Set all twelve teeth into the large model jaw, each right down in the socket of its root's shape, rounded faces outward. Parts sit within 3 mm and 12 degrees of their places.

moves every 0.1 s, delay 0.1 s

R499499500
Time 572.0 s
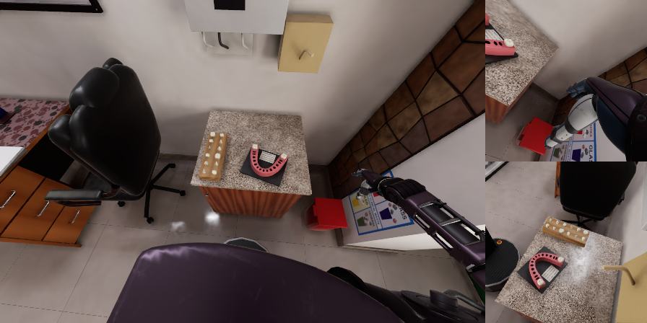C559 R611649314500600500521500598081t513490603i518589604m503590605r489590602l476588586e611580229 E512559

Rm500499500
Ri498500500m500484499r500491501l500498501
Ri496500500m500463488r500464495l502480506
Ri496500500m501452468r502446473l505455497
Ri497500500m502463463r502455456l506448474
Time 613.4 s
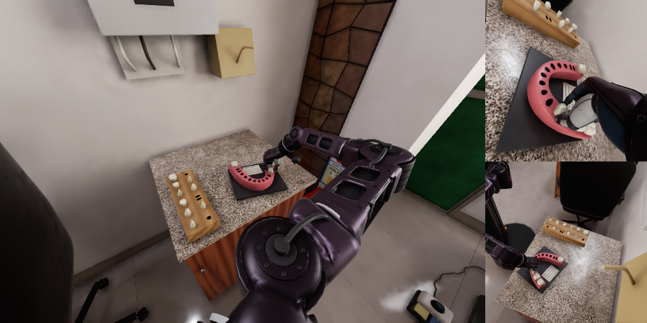C539 R529617382508599509403506525009t513524605i513553605m506538552r492535547l482535543e571556314 E431539

Rt500497500i500503500
Rt500495500i500504500
hold
Ri500503500m500499502r500500501l500500501
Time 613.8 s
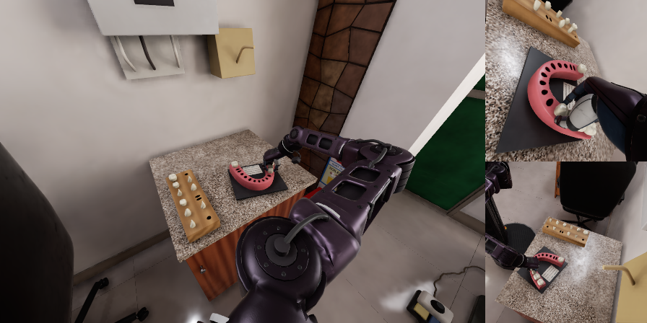C539 R529618382508599509403506525014t513521605i513556605m506538552r492535547l482535543e571556314 E431539

Rt500499500m500499505r500498503l500499503
Ri500501500r500499505l501497504
Rm499500505r500499503l500499503
Rt500501500m499500505r500500502
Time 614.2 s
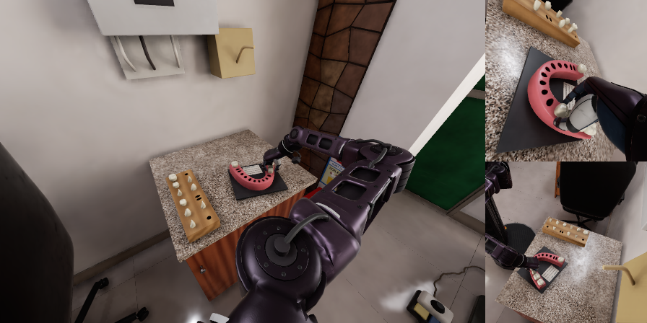C539 R529618382508599509403506525017t513518605i513559605m506537556r492534550l482534545e571556314 E431539

Rm500500505r500500502l500500501
Rm500500502l500500501
Rm500500502l500500501
R498493499t500498500i500502500r500500502l500500501
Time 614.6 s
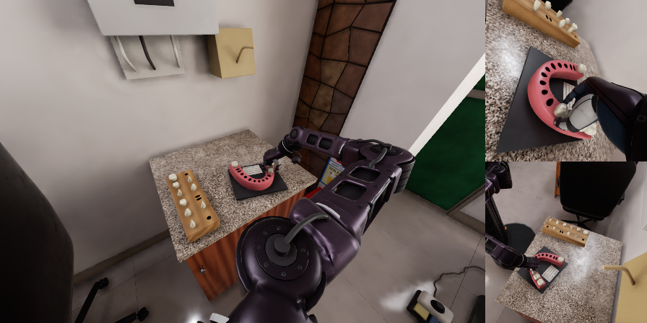C539 R529618382508599509403506525016t513519605i513560605m505537561r492534553l482533547e571556314 E431539

R498482499r500500502l501499503
R488475496500497500500
R468475491500491501500l500500501
R449481486500485501500
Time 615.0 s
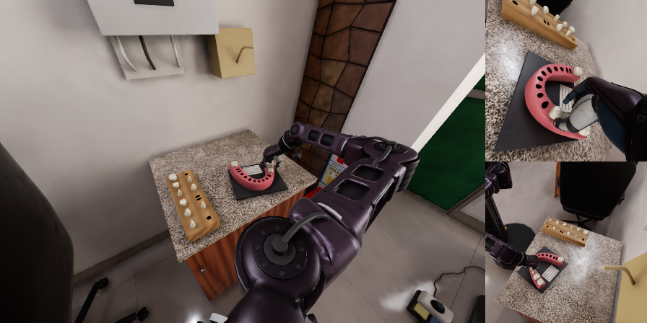C539 R528612381508599510403506524019t513518605i513561605m505537562r492534555l482532550e571554314 E431539

R438490483501482501500
R435497482501481501500
R434500482501481501500l501500501
R433500481500481501500
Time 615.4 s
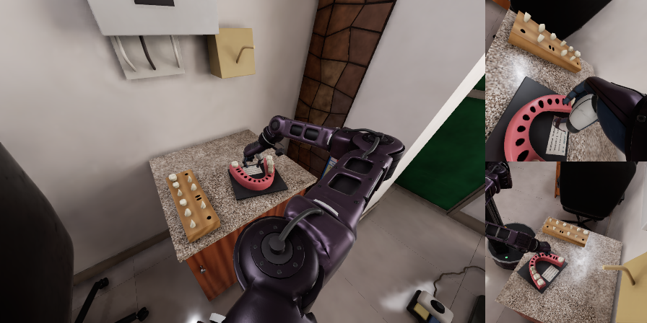C539 R506607376505599512400505501019t513517605i513561605m505537562r492534555l482533549e566553320 E431539

R434500481500481501500
R434499481500480501500
R434500481501480501500
R435501482501481502500
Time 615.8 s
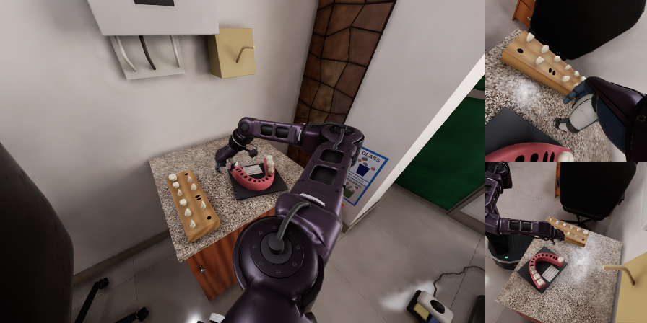C539 R479607368500599513403504474019t513517605i513561605m505537562r492534555l483533550e553554332 E431539

R437503482500482502500
R447507485500485501500
R464514489500490501500
R481514494501495501500
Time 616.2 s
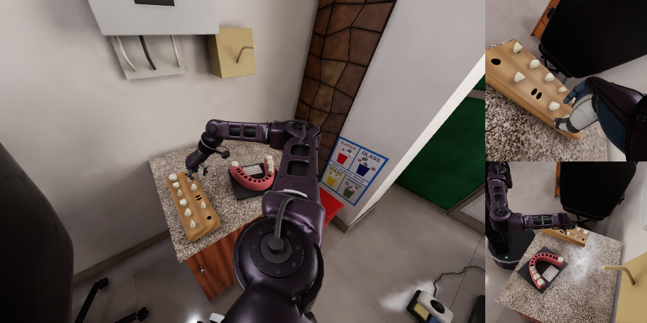C539 R455609361496599513413503451019t513517605i513561605m505537562r492534555l483533550e535556341 E431539

R493508497
R499502498500499500500
hold
R500499499500500500500
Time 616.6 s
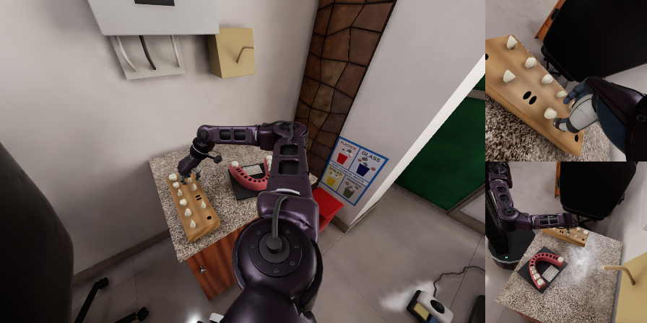C539 R450613360495599513415502447019t513517605i513561605m505537562r492534555l483533550e530557343 E431539

R500500500
R500507500
R500515499
R500518499
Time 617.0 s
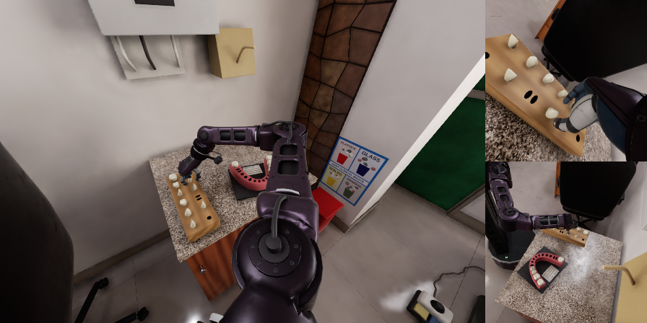C539 R450614360495599513415502447019t513517605i513561605m505537562r492534555l483533550e530558343 E431539

R500517499t500501500i500499500
R500512499t500506499i500495499m500500499l500500499
R500507499t500503500i500497500m500499500
R500503499t500505499i500496499m500500499
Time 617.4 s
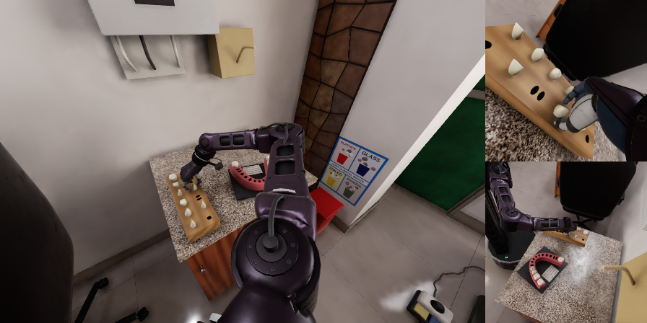C539 R450621360495599513415502447015t513520604i513559605m505537562r492534555l482533550e529559343 E431539

Rt500499500i500501500m500500501
Rt500504499i500496499m500501500
Rt500502501i500497501m500500501l500500501
hold
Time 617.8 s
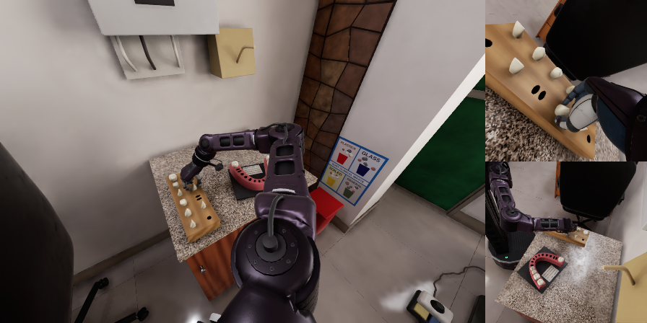C539 R450621360495599513415502447012t513522604i513557605m505537562r492534555l482533550e529559343 E431539

Rt500503501i500497501
Rt500505500i500494500
Rt500504500i500499500
Rt500505498i500494498m500500499l500500499
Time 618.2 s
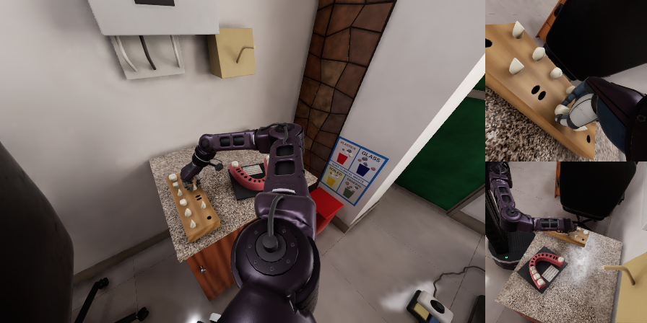C539 R450621360495599513415502447008t513524605i513554606m505536563r492534555l482533550e529559343 E431539

Rt501510496i502489496m500500498r500500498l500500498
Rt501513495i502485495m500500497
Ri502487496r500500497l501500498
Rm500500497l501500498
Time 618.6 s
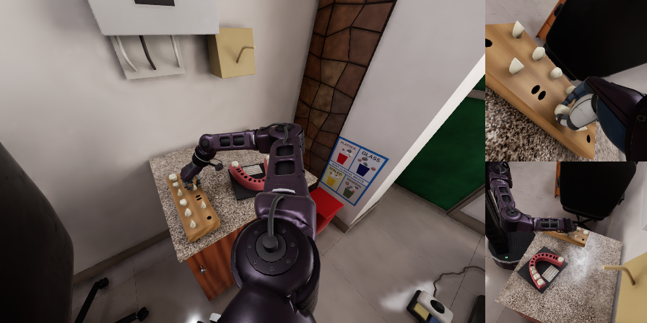C539 R450621360495599513415502447006t513526604i513553605m505537560r492534554l482533549e529559343 E431539

Rr500500498
Rm500500497r500500498l500500498
hold
Rt501512497m500500497r500500498l500500498
hold
R500500499m500500498r500500498l500500498
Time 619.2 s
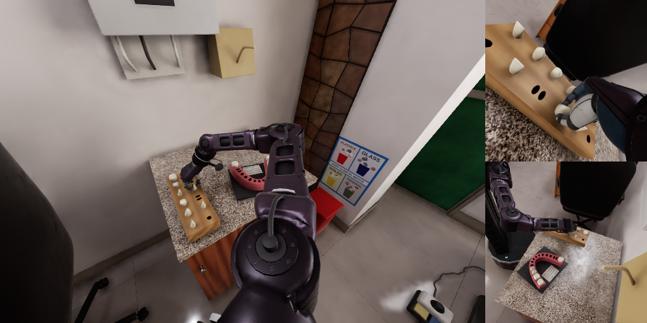C539 R450621360495599513415502447006t513526604i513553605m505537556r492534551l482533546e529559343 E431539

R501500499m500500498r499501498l500501498
hold
hold
R500490499m500501499r500501499l500501499
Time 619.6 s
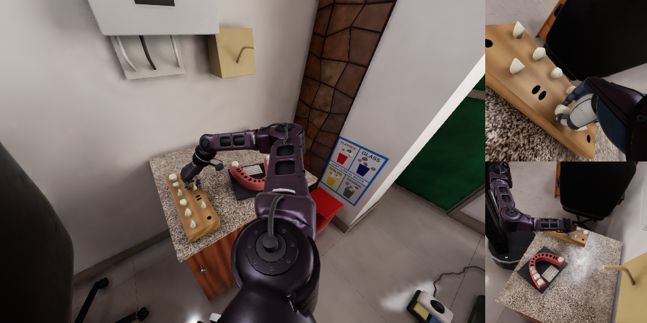C539 R450621360494599513415502447006t512526604i513553605m506537554r492534548l482534544e529559343 E431539

R500478499
R500468499
R502463499500501500500
R511460501500505500500
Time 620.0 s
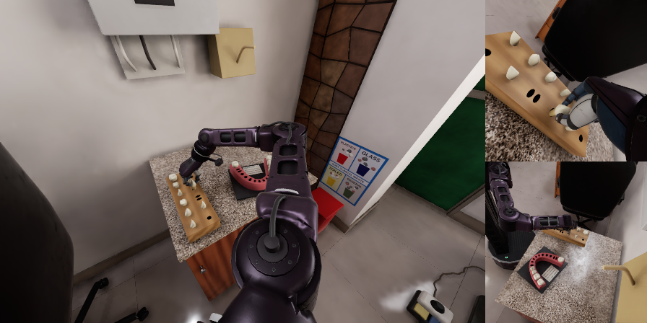C539 R450614360495599513415502447007t512526604i513553605m506538553r492535547l482535543e530558343 E431539

R524461504500510500500
R543473508500516500500
R557487510500522500500e552496476
R565496512500525500500e554497469
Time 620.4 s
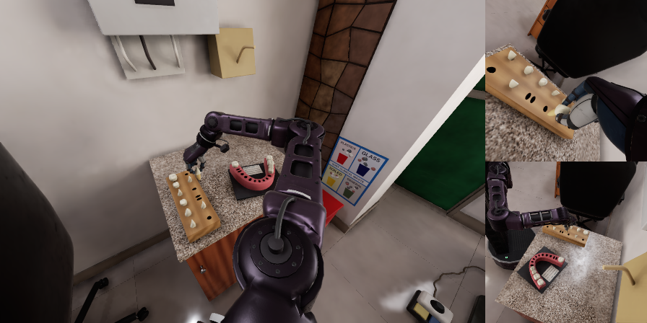C539 R460600362496599514409502458007t512526604i513553605m506538553r492535547l482535543e541555339 E431539

R565499512500526500500e550499466
R565500512500526500500
R564500512500526500500
R565500513500526499500
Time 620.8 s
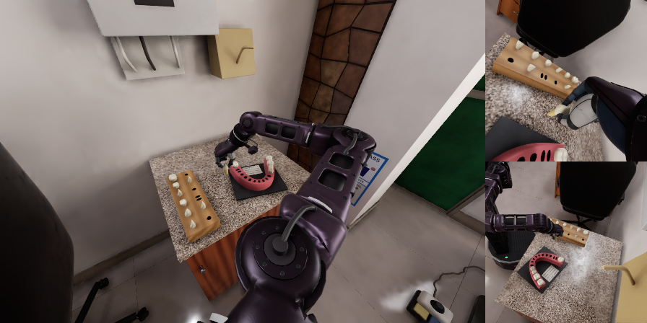C539 R486599367500599514400501493007t512526604i513553605m506538553r492535547l482535543e561554325 E431539

R565500513499526499500
R563500513500525500500
R560501512500523500500
R547504510500519499500
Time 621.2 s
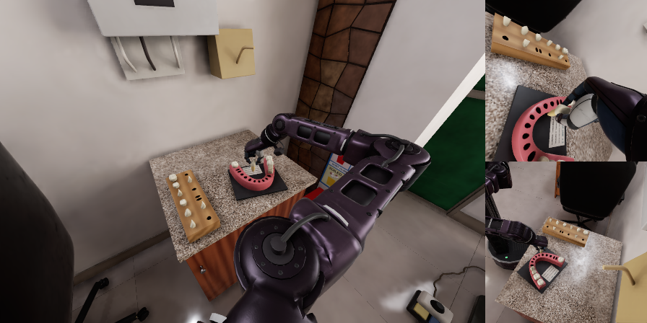C539 R513600373505599513404501529007t512526604i513553605m506538553r492535547l482535543e574552311 E431539

R532506506500513499500
R515505503500507499500
R505502501
hold
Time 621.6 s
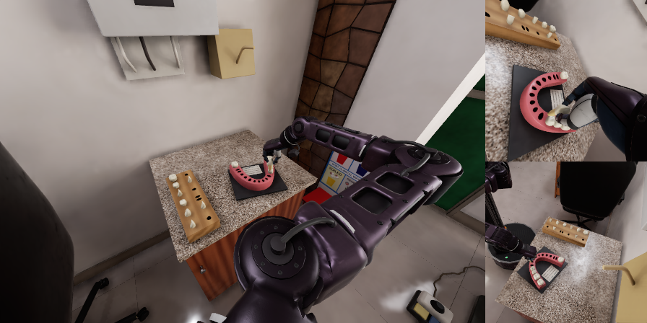C539 R527601376508599511412502547007t512526604i513553605m506538553r492535547l482535543e577551304 E431539

hold
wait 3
R497499500
hold
hold
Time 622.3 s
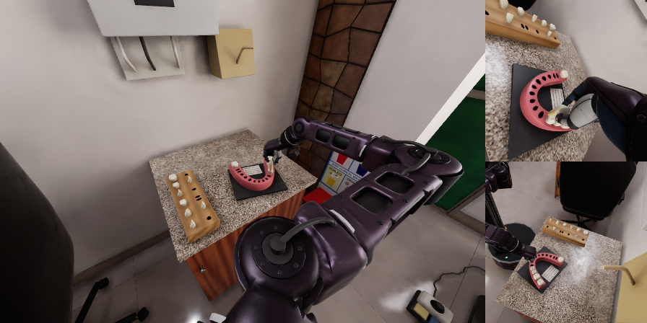C539 R528602376508599511412502547007t512526604i513553605m506538553r492535547l482535543e577551304 E431539

hold
R499507500499500502500
R500514500499499504500
R500517500
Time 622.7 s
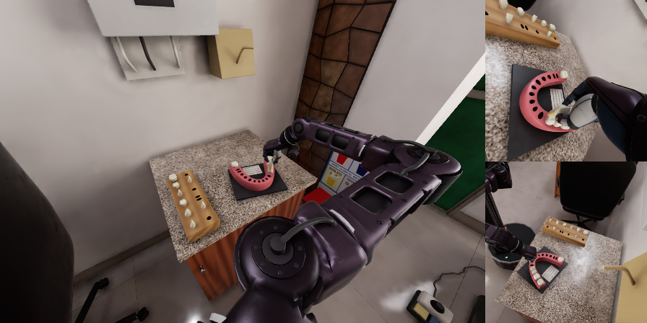C539 R527602376507599511412501547007t512526604i513553605m506538553r492535547l482535543e577552305 E431539

R500516499
R499515499
R499515499
R499517500
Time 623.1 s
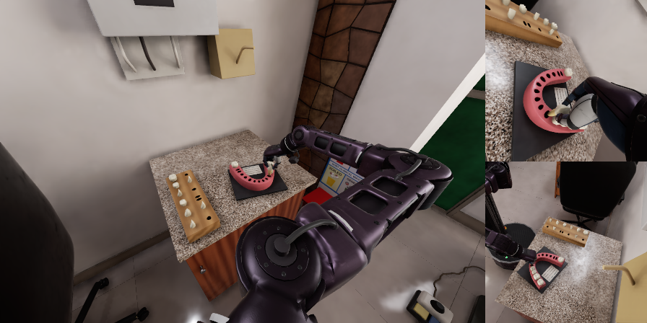C539 R528609376505599510412499547007t512526604i513553605m506538553r492535547l482535543e577556305 E431539

R498518500
R498516499
R499512499
R499507499500500500500
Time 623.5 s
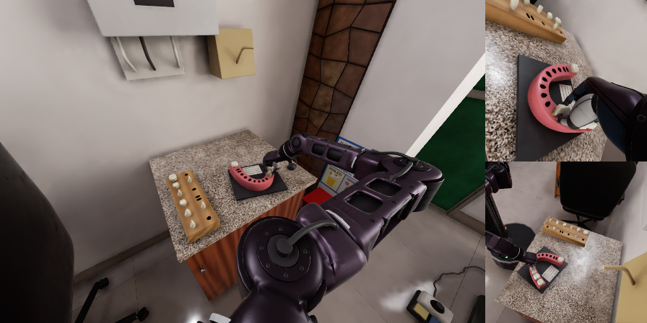C539 R528616376505599510412499547007t512526604i513553605m506538553r492535547l482535543e577559305 E431539

R499504499t501509497i502490497r500501500
Rt500503499i500497499
Rt500499500i500501500r500499500
Rt500497500i500503500r500499500
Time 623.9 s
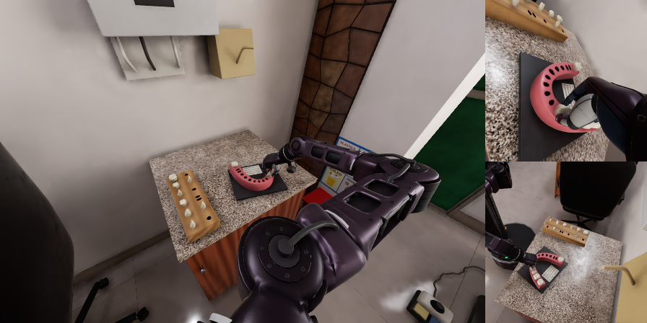C539 R528618376504599510412499547008t512525604i513553605m506538553r492536547l482535543e577560306 E431539

R499500500t500496500i500504500
hold
hold
Rm500499504r500500502l500499503
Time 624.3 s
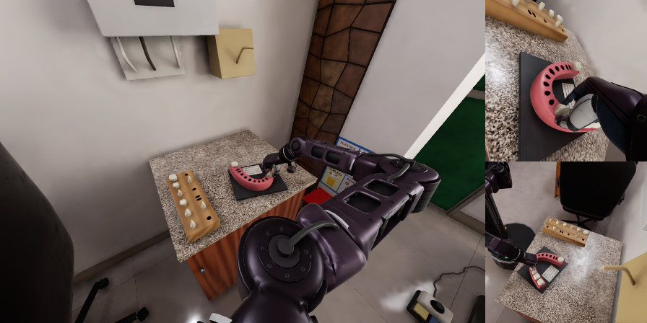C539 R528619376504599510412499547013t512522604i513557605m506538553r492535547l482535543e577560306 E431539

Rm500500505r500499505
Rm500500505l500498505
Rm500500505l500500503
Rr500500502l500500503
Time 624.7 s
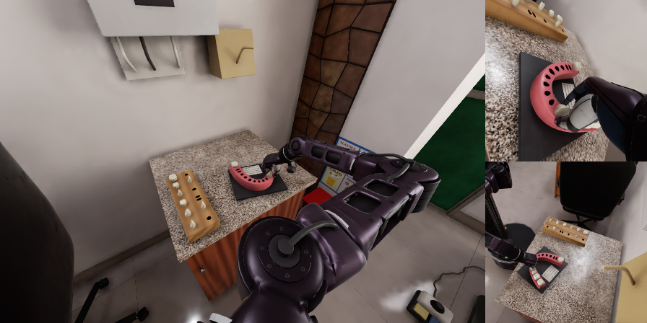C539 R528618376504599510412499547014t512521604i513558605m506537557r492534551l482534546e577560306 E431539

Rm500499503r500500502
Rm500500502
R498493499t500497500i500503500r500500502l500500501
R498481499r500500502l501499501
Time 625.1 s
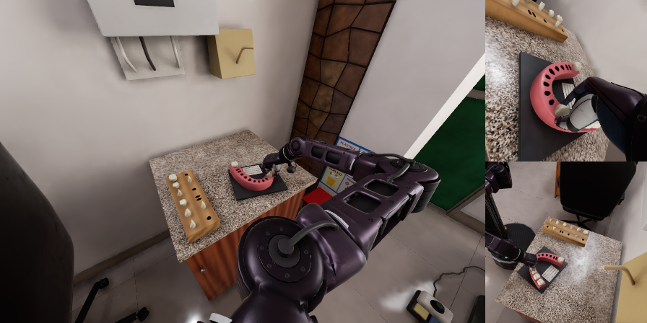C539 R528618376504599510412499547014t512521604i513558606m506536561r492534554l482533549e577560306 E431539

R487473493500495500500e501493499
R468473481500486500500e498495504
R451481471500478499500e494497511
R440491465500473499500
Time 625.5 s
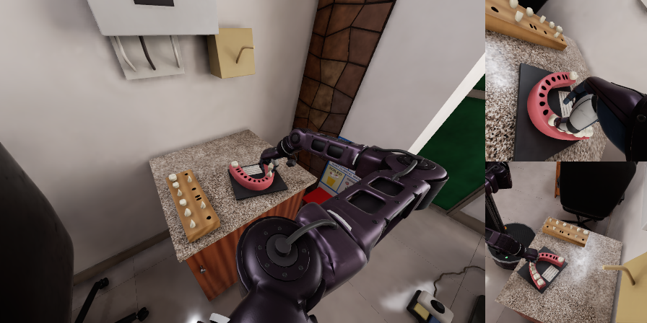C539 R522609373504599511408499539018t512518604i513561606m506537562r492534555l482533550e577556306 E431539

R436498463500471499500
R436500463501470499500
R437500463501470499500
R436500462501470500500
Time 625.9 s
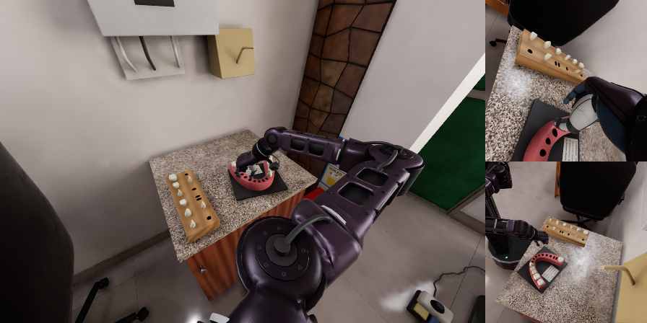C539 R498607359501599512400501502018t512518604i513561606m506537562r492534556l482533550e571556314 E431539

R436501462500471500500
R438502464500472500500
R449507470501476500500
R465515478501483500500
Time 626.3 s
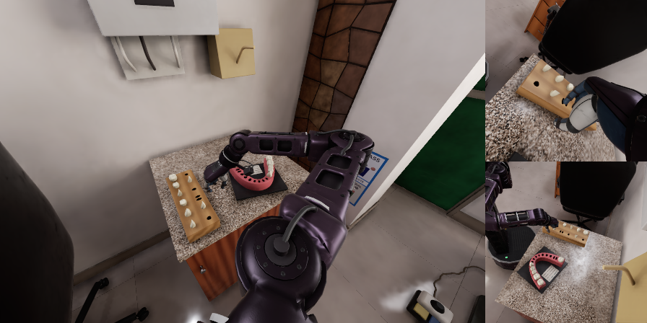C539 R473608345497599513408502462018t512518604i513561606m506537562r492534556l482533550e557556329 E431539

R481515487500491500500
R492509494
hold
hold
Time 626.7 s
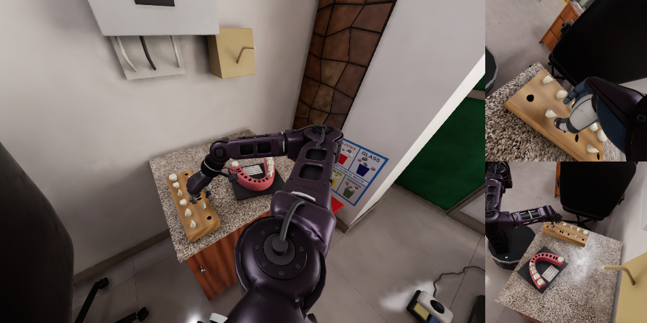C539 R464613338495599513415503447018t512518604i513561606m506537562r492534556l482533550e548556335 E431539

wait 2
R500499500
hold
R500500500
hold
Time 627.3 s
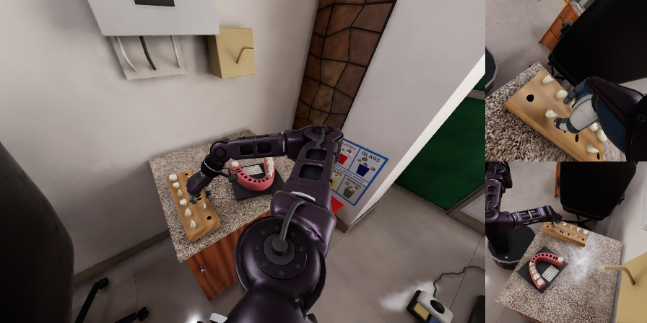C539 R464613339495599513415502448018t512518604i513561606m506537562r492534556l482533550e548556335 E431539

R500500499
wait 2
R499508499
R499516499
R500519499
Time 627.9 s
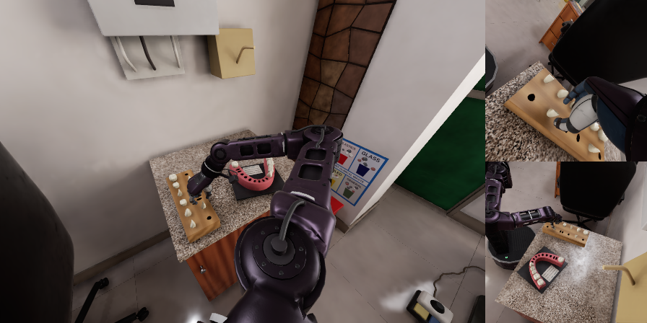C539 R464615339495599513415502447018t512518604i513561606m506537562r492534556l482533550e548556335 E431539

R500517499t501504500i500495500
R500512499t501505499i501495499r500500499
R499507499t501504500i500496500r499500500
R499503499t500504500i500496499
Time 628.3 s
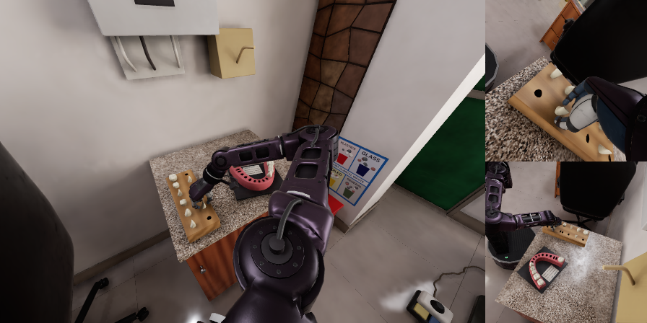C539 R464621339495599513415502447013t513521604i513557605m506537562r492534555l482533550e546556336 E431539

R499501499t500501500i499499500
Rt500503499i500496499
Rt500503500i500497500r501500500
hold
Ri500498501
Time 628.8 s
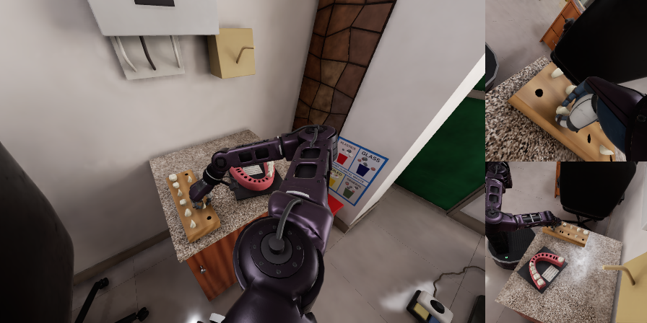C539 R464622339495599513415502448008t513525604i513554605m506537562r491534555l482533550e546556336 E431539

Rt500503501i500497501
Ri501496500
Rt500501500i500498500
Rt500504498i501494498
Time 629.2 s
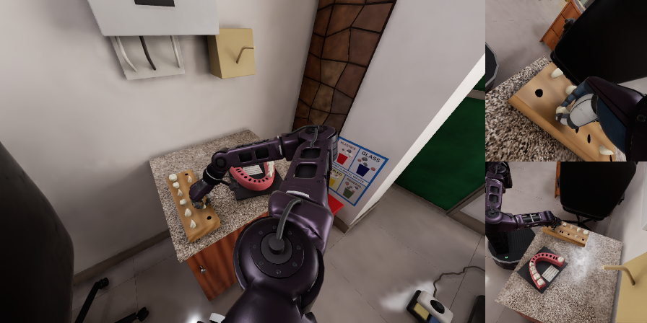C539 R464621339495599513415502448005t513526605i513552606m506537562r492534555l482533550e546556336 E431539

Rt501509496i502490496m500500498r500500498l500501498
Rt501513496i502487495m500500497l500500498
Rr500500497l501500498
Rm500500497l501500498
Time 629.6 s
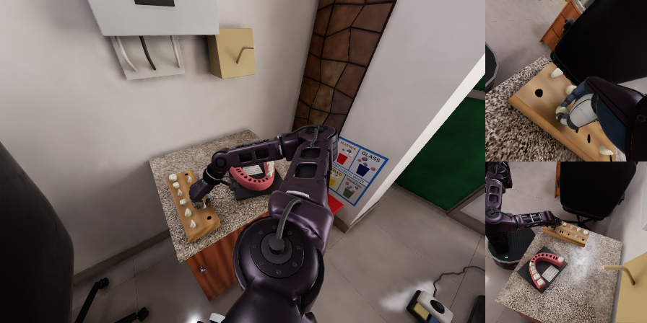C539 R464621339495599513415502448004t513527604i514550605m506537560r492534554l482533548e546556336 E431539

Rr500500498
Rm500500497r499500498l500500498
Rr499500498l500500498
R500494499
R500484499m500500498r500500498l500500498e505502496
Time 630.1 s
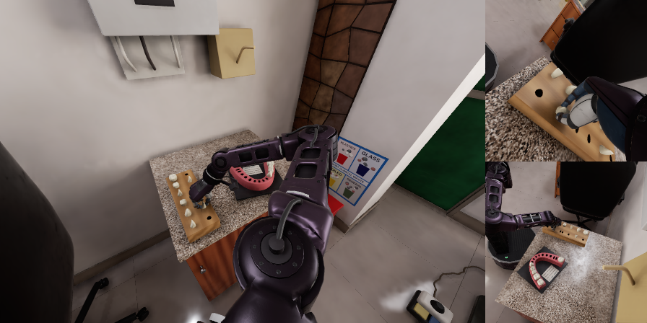C539 R464621339495599513415502448003t513528604i513550605m506537556r492533551l482533545e546556336 E431539

R500473499e507502495
R500465499e507501496
R508462504500505500500m500500498r500501499l500501499e514499492
R522463512500514500500e526498484
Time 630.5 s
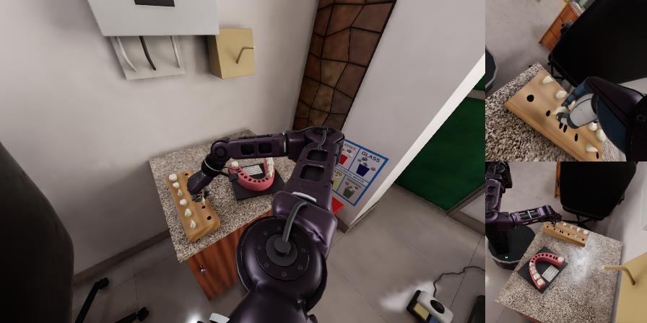C539 R464610339495599513415502448003t513528604i513550605m506537555r492533549l482533544e549557335 E431539

R538471521500525500500e538500472
R551485527500533500500e543500464
R557496531500537500500m500501499r500501499l500501499e542498460
R559500533500539499500e538497459
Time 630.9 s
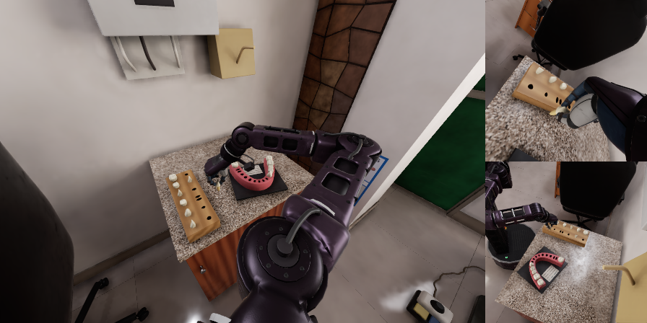C539 R481601348499599514402502482003t513528604i513550605m506537553r492534548l482534543e562557325 E431539

R559500533500539499500
R558500532501538499500
R558500532501538499500t502512496r500501499
R557500532500538499500e514495476
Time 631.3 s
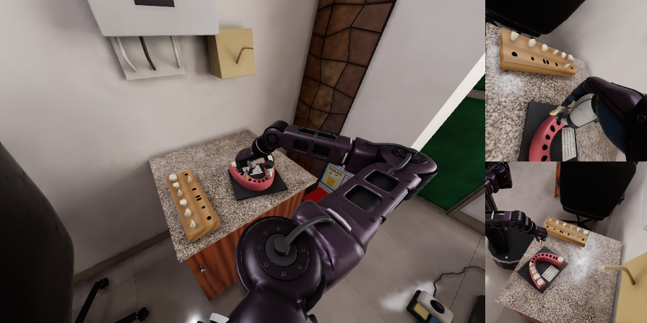C539 R505601361507599512406502535004t513528604i513550605m506538552r492535547l482535542e575555309 E431539

R548502528500533500500
R536506521501524500500
R521506512501515499500
R508503505
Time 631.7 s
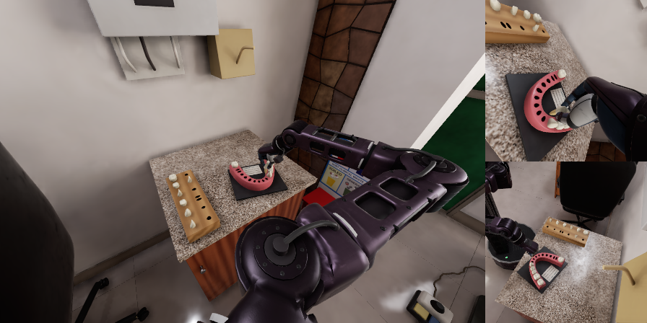C539 R523603371511599508428502570004t514528604i513550605m506538552r492536547l482535542e579554302 E431539

hold
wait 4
R498500499
hold
hold
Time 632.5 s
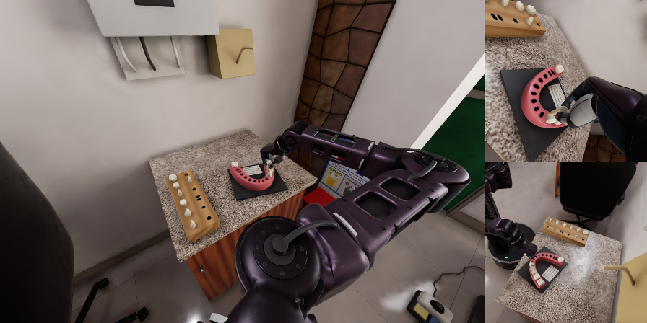C539 R524603372512599508430502572003t514528604i513550605m506538552r492536547l482535542e579553302 E431539

hold
R499507500499500502500
R499514500499499503500
R499518500
R499516499
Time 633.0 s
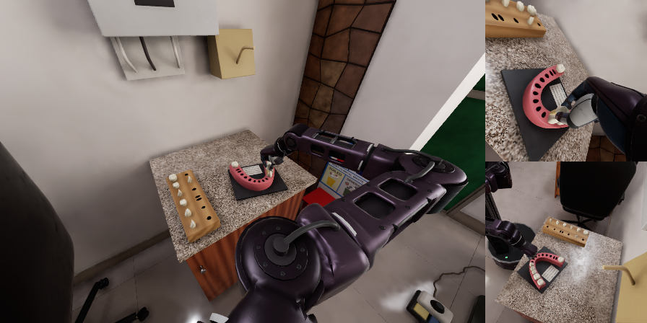C539 R524606372509599507430501571003t514528604i513550605m506538552r492536547l482535542e579555302 E431539

R499515499
R499514499
R499514499t500512496i502489496
R499513499e500509500
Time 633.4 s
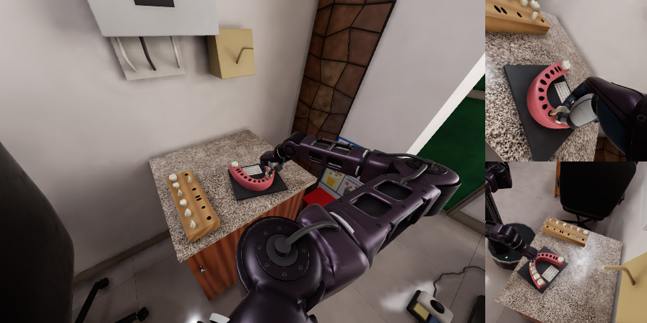C539 R524612372509599507430501571003t514528604i513550605m506538552r492536547l482535542e579557302 E431539

R498511500
R499510500500500500500
R499507499
R499505499t500509497i501492497
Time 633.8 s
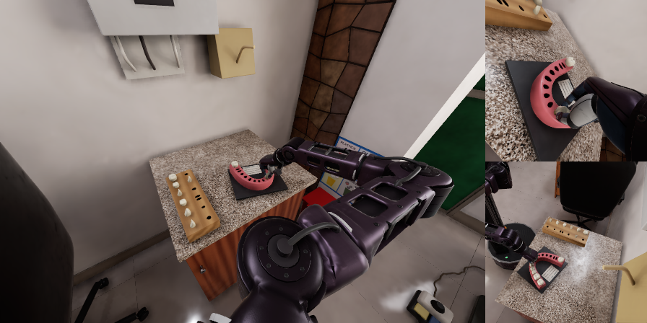C539 R524617372509599507430501571003t513528604i513550605m506538552r492536547l482535542e578559303 E431539

Rt500503499i500497499
Rt500499500i500501500
Rt500497500i500503500
Rt500496500i500503500
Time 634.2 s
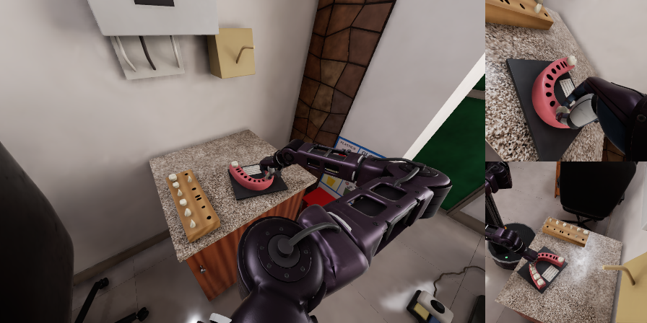C539 R524618372509599507430501571005t513527604i513551605m506538552r492536547l482535542e578559303 E431539

hold
Ri500502500m500500502r500499501l500500501
Ri500502500m500499505r500497503l500499503
Rr500500504l500498505
